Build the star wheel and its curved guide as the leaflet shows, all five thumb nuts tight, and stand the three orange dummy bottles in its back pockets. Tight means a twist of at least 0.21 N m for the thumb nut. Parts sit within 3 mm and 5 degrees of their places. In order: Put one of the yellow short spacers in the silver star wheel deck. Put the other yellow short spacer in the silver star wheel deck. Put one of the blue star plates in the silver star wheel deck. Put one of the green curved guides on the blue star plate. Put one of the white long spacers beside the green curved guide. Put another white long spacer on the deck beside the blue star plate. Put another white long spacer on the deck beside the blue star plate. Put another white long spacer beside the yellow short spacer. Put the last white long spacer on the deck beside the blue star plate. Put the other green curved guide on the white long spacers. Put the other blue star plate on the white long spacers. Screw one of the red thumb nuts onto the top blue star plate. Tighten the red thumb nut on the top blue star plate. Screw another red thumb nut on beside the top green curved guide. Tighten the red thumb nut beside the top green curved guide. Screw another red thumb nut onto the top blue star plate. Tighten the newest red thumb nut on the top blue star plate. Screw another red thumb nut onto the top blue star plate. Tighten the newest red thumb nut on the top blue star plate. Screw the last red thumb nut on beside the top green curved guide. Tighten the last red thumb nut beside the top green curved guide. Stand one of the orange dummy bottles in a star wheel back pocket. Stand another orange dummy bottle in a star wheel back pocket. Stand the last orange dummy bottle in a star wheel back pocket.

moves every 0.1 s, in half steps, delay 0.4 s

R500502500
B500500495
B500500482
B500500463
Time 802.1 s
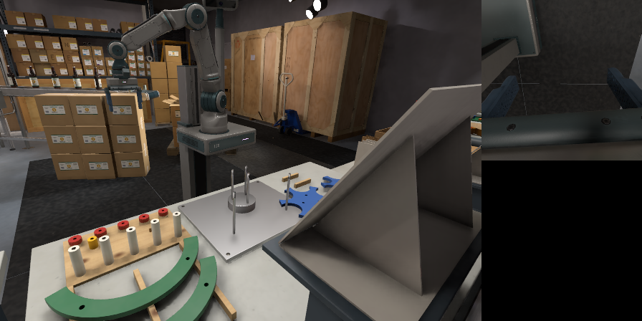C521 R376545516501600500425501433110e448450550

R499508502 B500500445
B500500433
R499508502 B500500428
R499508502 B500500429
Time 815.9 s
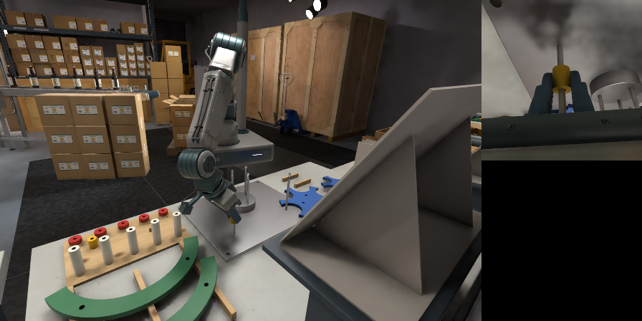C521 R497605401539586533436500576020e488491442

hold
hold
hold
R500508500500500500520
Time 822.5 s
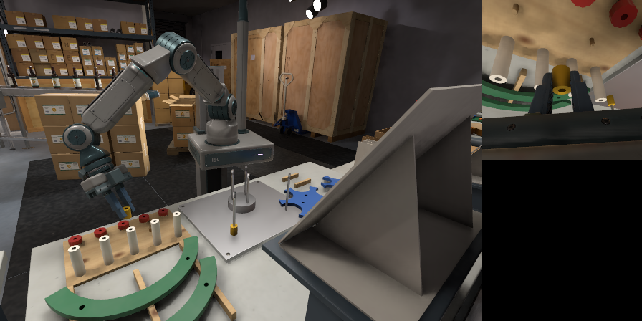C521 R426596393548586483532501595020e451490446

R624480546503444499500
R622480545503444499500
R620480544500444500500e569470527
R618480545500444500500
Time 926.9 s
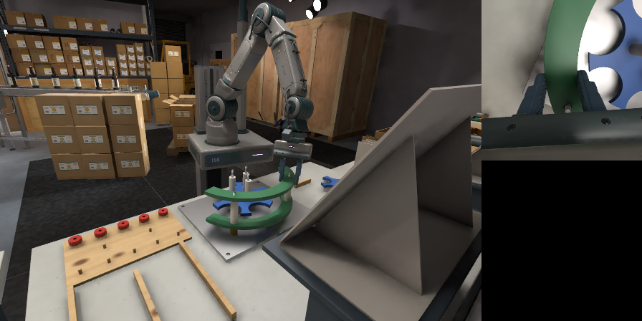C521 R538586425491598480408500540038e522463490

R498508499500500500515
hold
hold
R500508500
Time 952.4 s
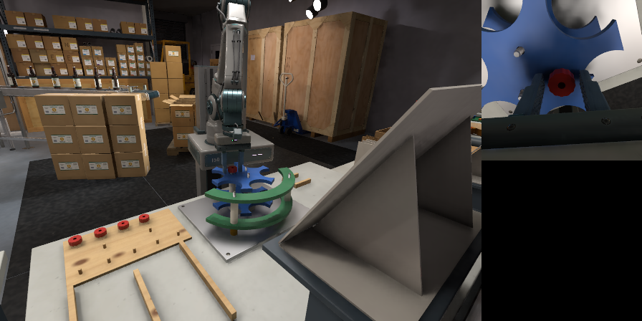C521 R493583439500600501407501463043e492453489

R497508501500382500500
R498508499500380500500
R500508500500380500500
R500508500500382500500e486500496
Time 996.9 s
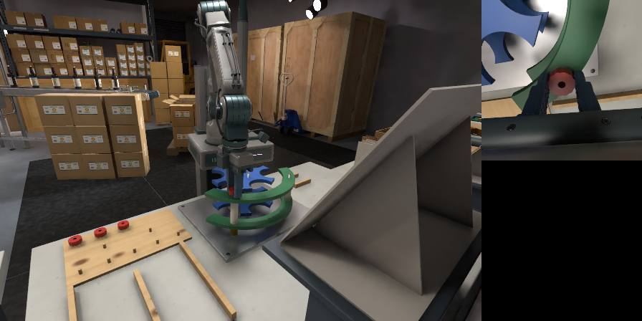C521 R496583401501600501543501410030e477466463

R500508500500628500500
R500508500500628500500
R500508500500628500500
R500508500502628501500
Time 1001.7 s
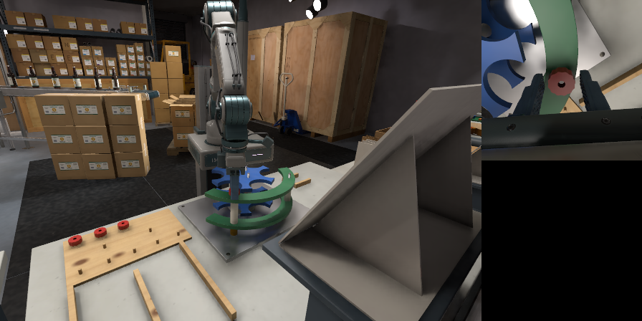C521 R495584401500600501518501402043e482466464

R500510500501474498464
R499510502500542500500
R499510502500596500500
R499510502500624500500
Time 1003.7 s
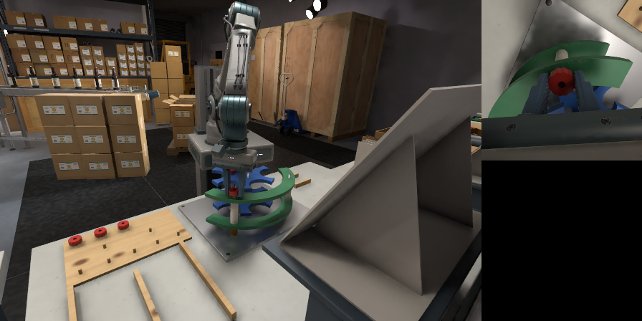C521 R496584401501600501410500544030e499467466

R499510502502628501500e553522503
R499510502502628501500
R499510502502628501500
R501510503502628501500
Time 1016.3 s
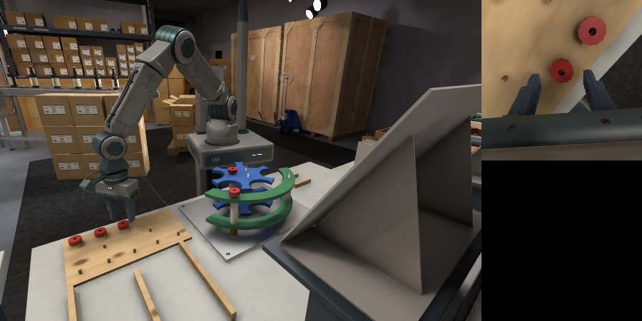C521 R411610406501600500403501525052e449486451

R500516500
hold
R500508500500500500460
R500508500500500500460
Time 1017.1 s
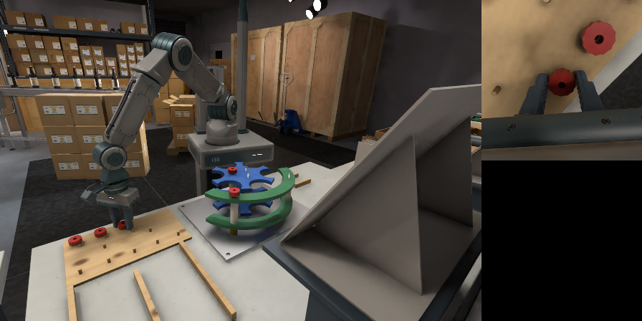C521 R411617406501600501403501524031e447491448

R500500500
R500490500
R500476500
R504460502500496500500
R520440509500472500500
R542422513500444500500
R573422522500424500500
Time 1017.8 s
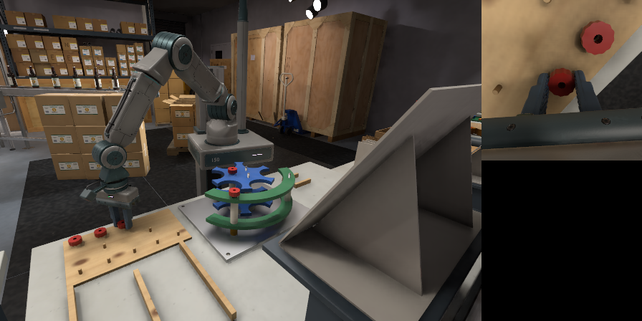C521 R411615406501600501403501524031e447490448

R599434529500416500500
R616452534500414500500
R622462534500412500500
R624468535500412500500
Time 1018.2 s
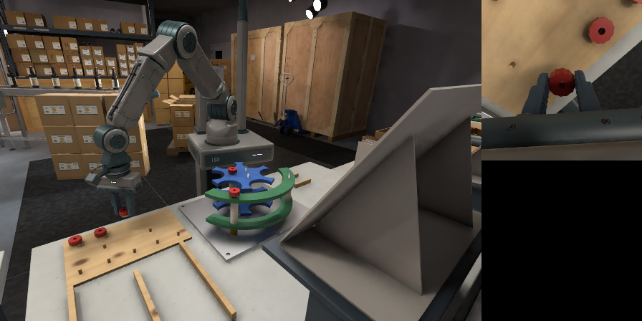C521 R415603407501600501400501506031e451480455

R626470536500414500500
R626472536500414500500
R626472536503414499500
R625472538503414499500
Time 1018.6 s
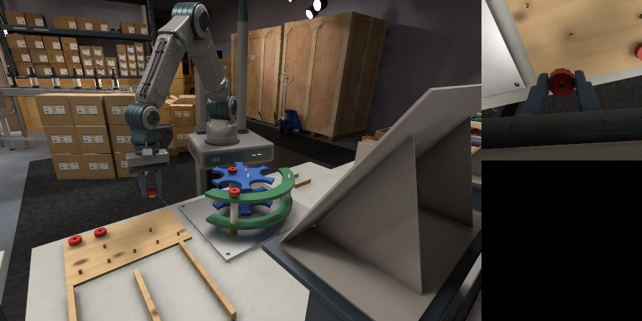C521 R437590413500600500414500448031e460466467

R626472536501414498500
R625474538500414500500
R626476536500414500500
R622486536501418498500
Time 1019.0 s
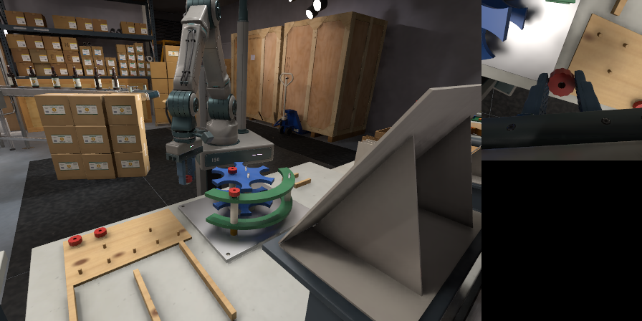C521 R462582420500600500460500408031e468457478

R612496532501424498500
R588514524503436499500
R558530516502452501500
R527532507500474500500
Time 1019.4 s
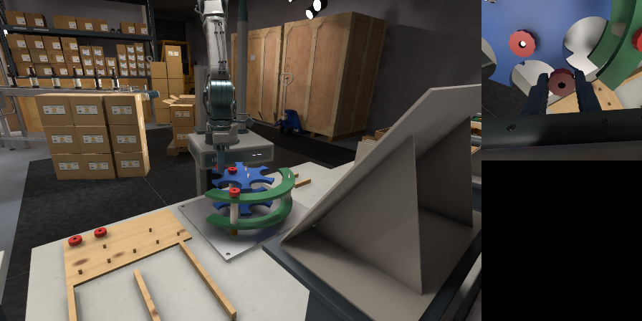C521 R487575428500600500520500402031e475453487

R509524504
hold
R500510500
hold
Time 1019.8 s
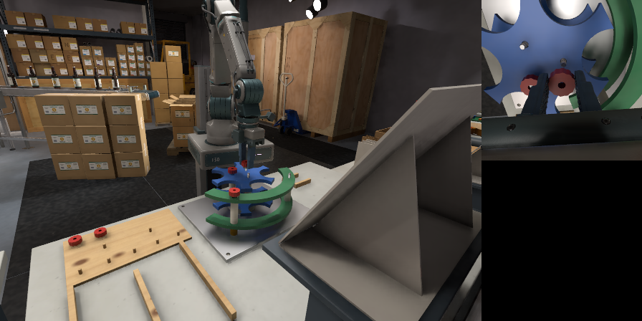C521 R506576433500600501561501421031e479453486

hold
hold
R498510499
R498514499501500498500
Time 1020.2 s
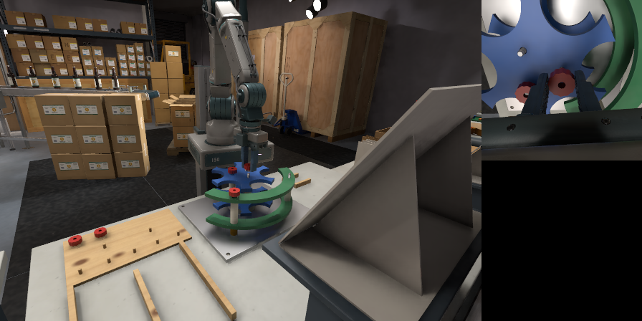C521 R507578433500600501564501423031e480453484

R498516499
R500518500
R500518500
R499518502
R500518500
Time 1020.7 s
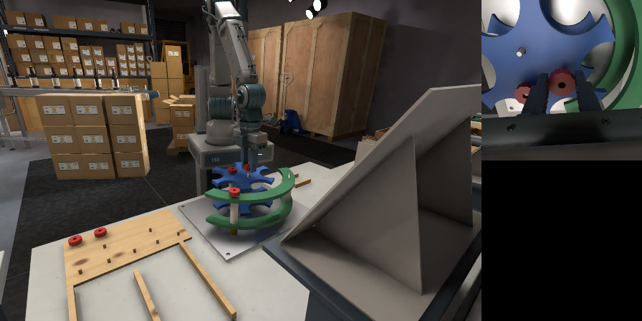C521 R507579433501600501564500423031e480454484

R500518500
R500516500
hold
hold
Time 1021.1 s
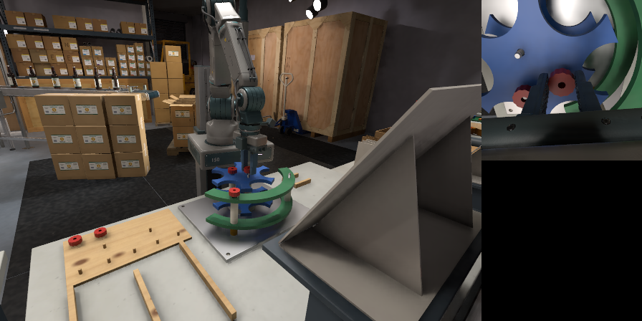C521 R507581433501600501564500423031e480454482

R500508500
hold
hold
R500510500
R501512498499508502500
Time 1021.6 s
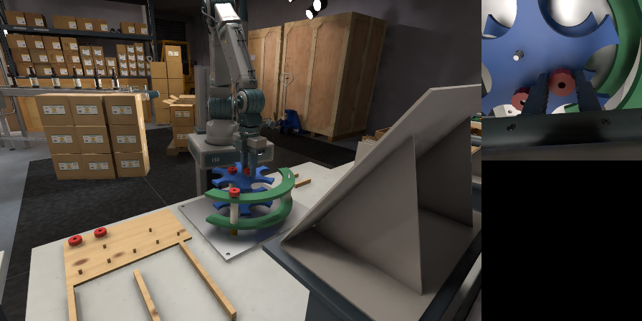C521 R507582433501600501564500423031e480455481

R501512498499550502500
R500510500500596500500
R500510500500624500500
R500510500500628500500
R500510500500628500500
R500510500500628500500
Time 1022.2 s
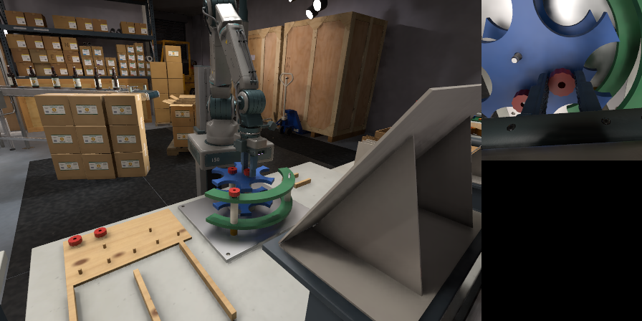C521 R507582433500600501554501416031e481455481

R500510500500630500500
R500510500500630500500e535500510
R500510500500630500500
R502510501500628500500
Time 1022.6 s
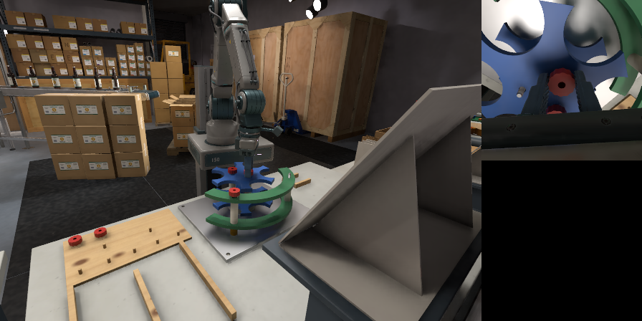C521 R507583433500600501471501404031e486455483

R502510501500628500500
R502510501500628500500
R502510501500630500500
R502510501500630500500
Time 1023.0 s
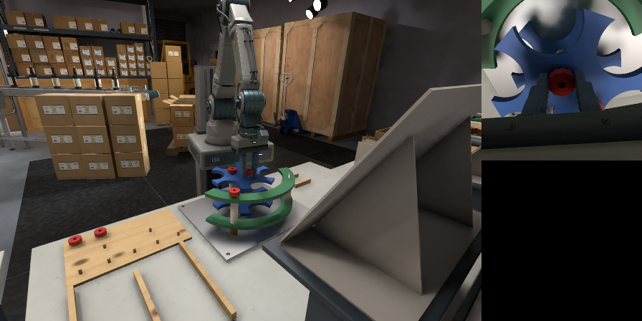C521 R507583433500600501407500464031e493455484

R502510501500628500500
R502510501500628500500
R502510501500628500500
R502510501500628500500
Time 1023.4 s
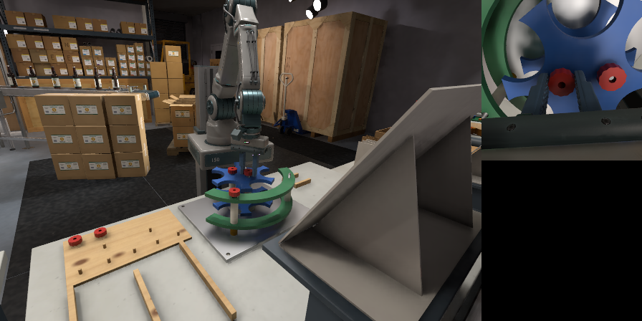C521 R506583433500600501413499550031e498455486

R502510501500628500500
R502510501500620500500
R502510501500580500500
hold
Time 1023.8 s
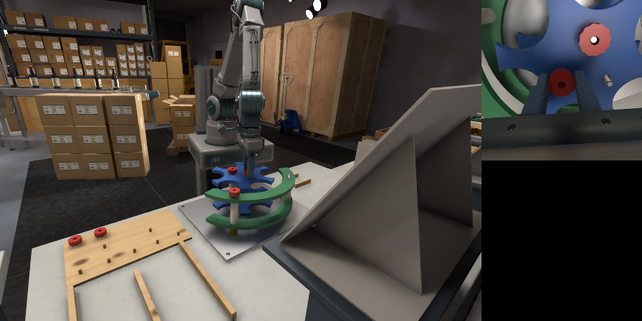C521 R506583433500600501485499599031e504456488

R502510501500506500500
hold
hold
R500502500
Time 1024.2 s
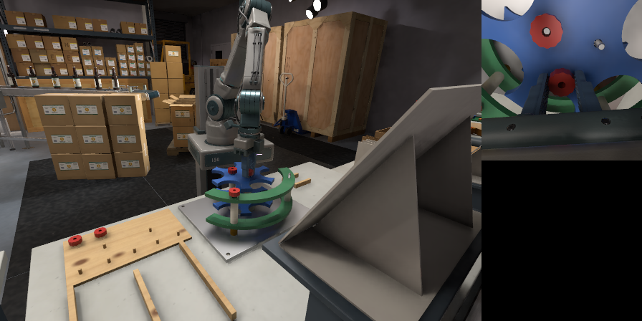C521 R506583433500600501558499581031e511457489

hold
hold
hold
R502506501500498500514
R502510501500488500512
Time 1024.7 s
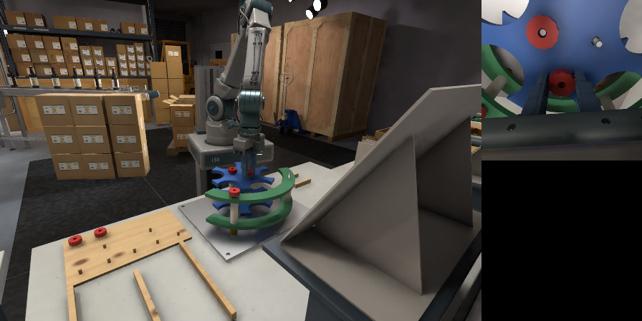C521 R506583433500600501561499579031e511457490

R502510501500448500500
R500510500500406500500
R498508499500382500500
R500508500500376500500
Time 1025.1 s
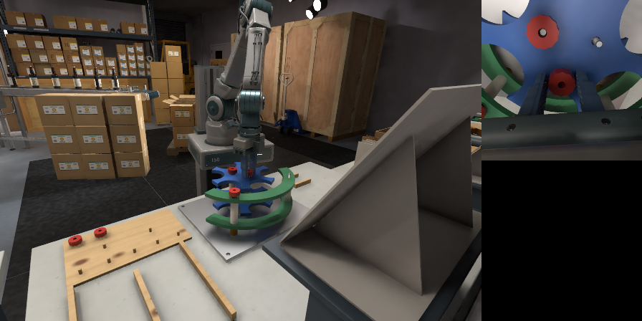C521 R507583433500600501560499580045e511457490

R500508500500376500500
R500508500500376500500
R498508499500378500500
R500508500500378500500
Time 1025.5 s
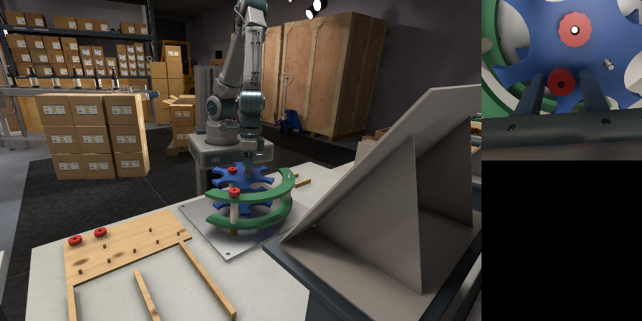C521 R507583433500600501500499600043e506456488

R500508500500376500500
R500508500500376500500
R498508499500376500500
R500508500500376500500
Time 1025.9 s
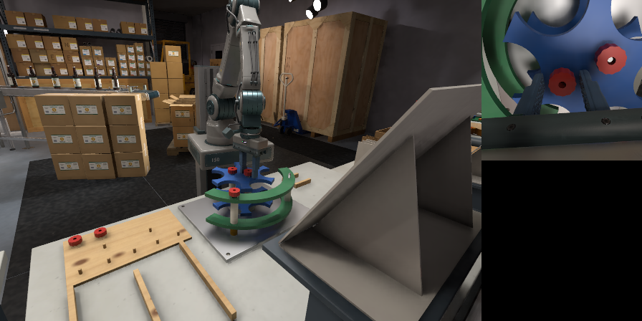C521 R507583433500600501424500565043e500455486

R500506500500376500500
R500506500500378500500
R500508500500378500500
R500510500499378502500
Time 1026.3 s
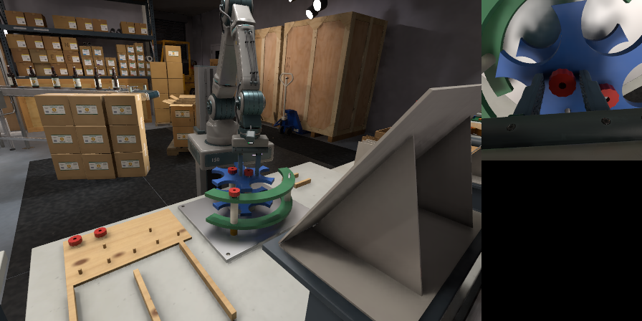C521 R507583433500600501401500483043e494455485

R500508500499376502500
R500508500500376500500
R498508499502376501500
R498508499500376500500
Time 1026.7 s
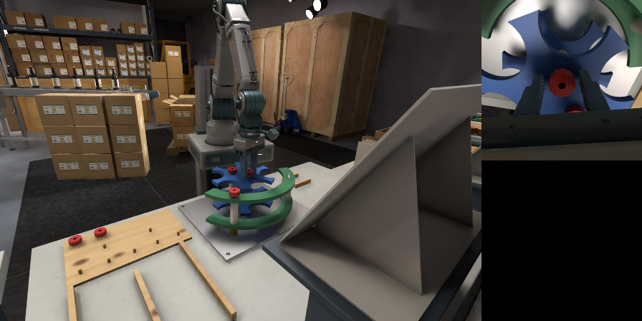C521 R507583433500600501449501414043e489455483

R500508500500376500500
R499508502500378500500
R500508500500378500500
R500508500500378500500
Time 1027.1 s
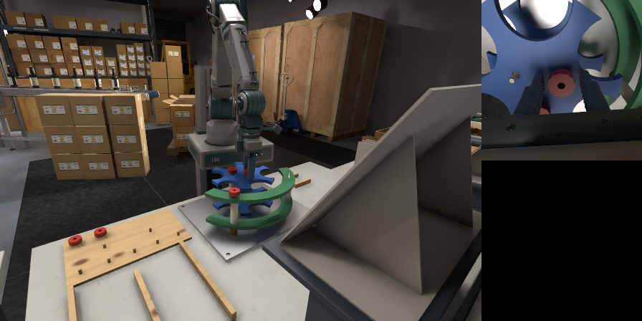C521 R507583433500600501532501405043e484455481

R500508500500376500500
R500510500500384500460
R500510500500422500460
R500508500500474500469
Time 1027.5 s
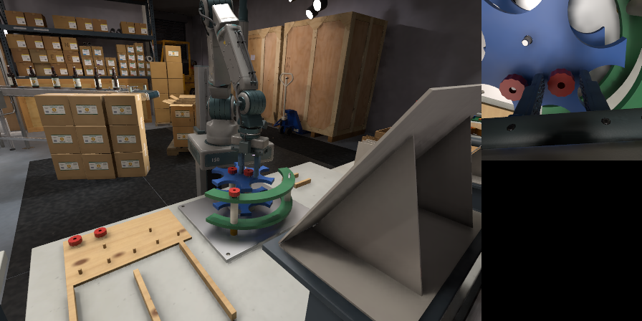C521 R507583433500600501593500463043e478456479

R500508500500542500500
R500508500500596500500
R500508500500624500500
R500508500500628500500
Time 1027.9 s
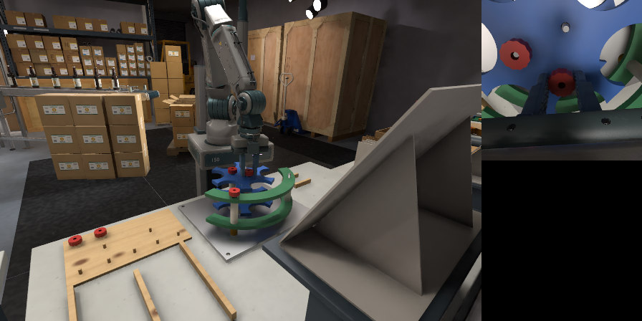C521 R507583433500600501596500528031e472457477

R500508500500628500500
R500508500500628500500
R502508501500628500500
R502508501500628500500
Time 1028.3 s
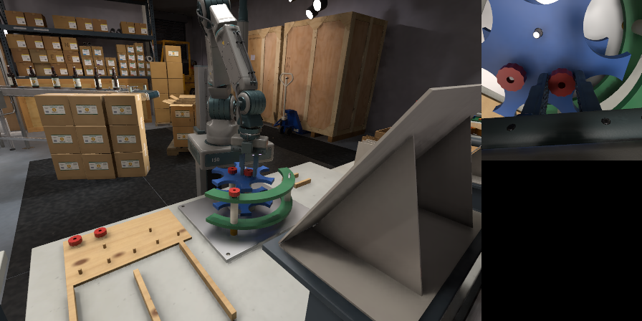C521 R507583433500600501593500465031e476456479

R502508501498628499500
R502508501498628499500
R502508501500628500500
R502508501500628500500
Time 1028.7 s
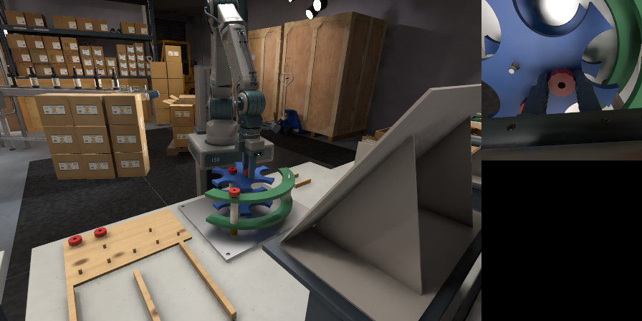C521 R506583433500600501531501405031e482455481

R502508501500628500500
R502508501500628500500
R502508501500628500500
R502508501500628500500
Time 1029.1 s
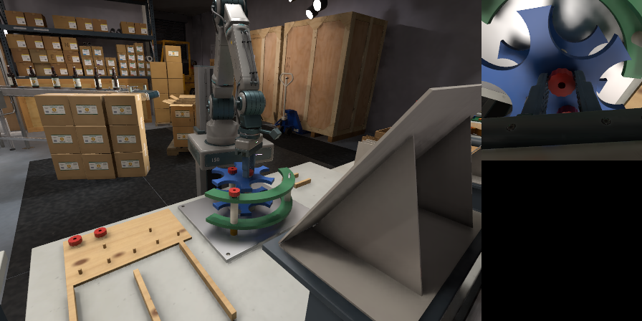C521 R506583433500600501445501417031e488455482

R502508501500628500500
R502508501500628500500
R502508501500628500500
R502508501500628500500
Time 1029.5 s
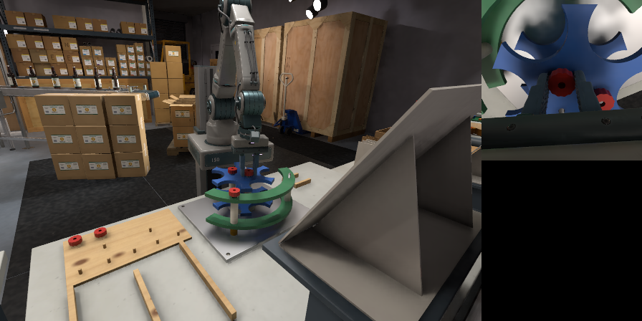C521 R506583433500600501400500491031e493455484

R502508501500628500500
R502508501500628500500e541506511
R502508501500628500500e543508512
R502508501500628500500e541510511
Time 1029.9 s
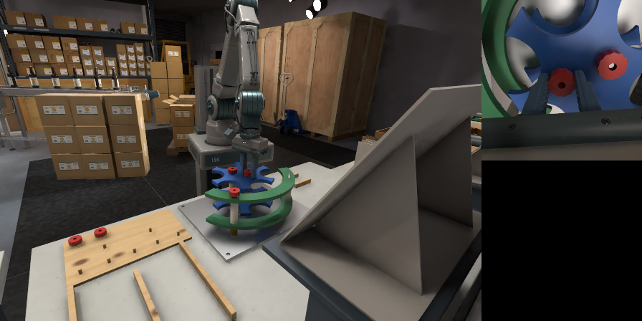C521 R507583433500600501431499572031e499455486

R502508501500628500500e537510509
R502508501502620501500
R502508501500578500500
R502508501500532500500
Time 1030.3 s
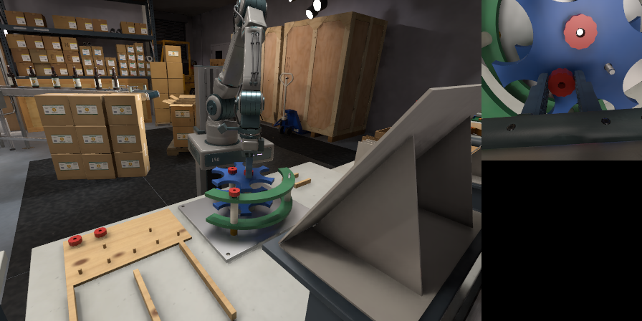C521 R506583433500600501513499599031e506456488

hold
hold
R502508501500496500514
R502508501500486500512
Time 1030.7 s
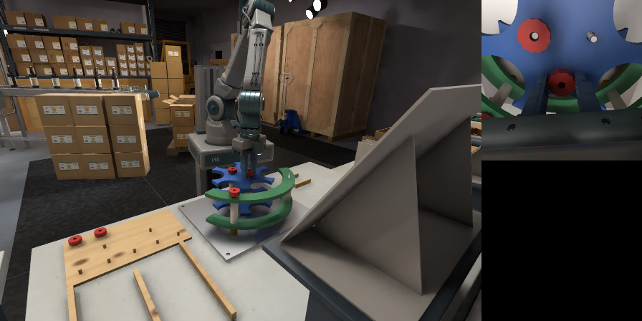C521 R506583433500600501573500568031e513458489

R501508503500446500500
R499508502500404500500
R498508499500378500500
R498508499500372500500
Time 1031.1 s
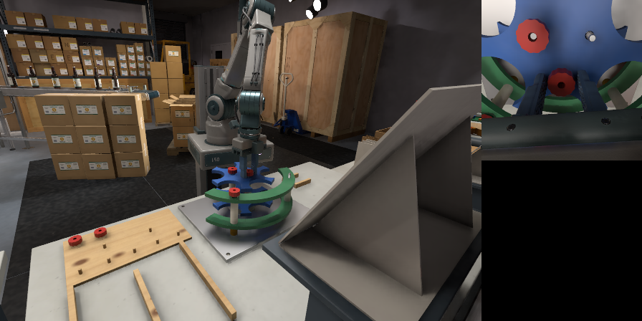C521 R507583433500600501573500569045e513458489

R498508499500372500500
R498508499500372500500
R500508500500374500500
R500506500500374500500
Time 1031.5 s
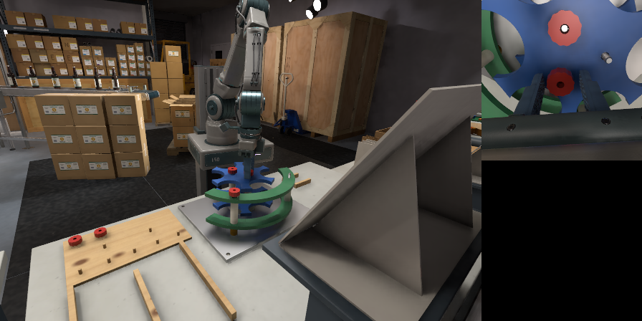C521 R507583433500600501514499599043e508457488

R500506500500372500500
R500508500502372501500
R500508500500374500500
R500508500500374500500
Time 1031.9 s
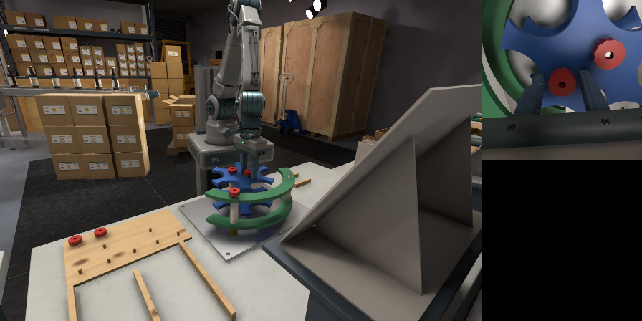C521 R507583433500600500432500573043e501455486

R498508499500372500500
R498508499500372500500
R500508500500374500500
R500508500500374500500
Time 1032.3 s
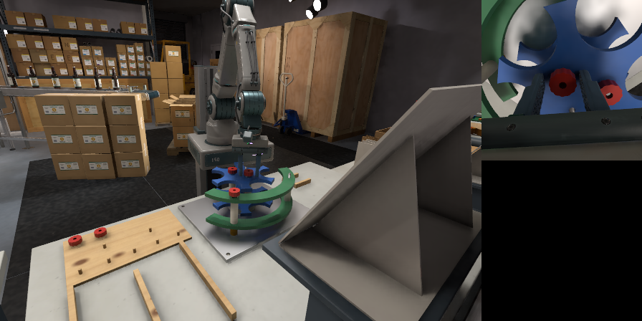C521 R507583433500600501400500493043e495455484

R500508500500372500500
R500508500500372500500
R500508500500374500500
R500508500500374500500
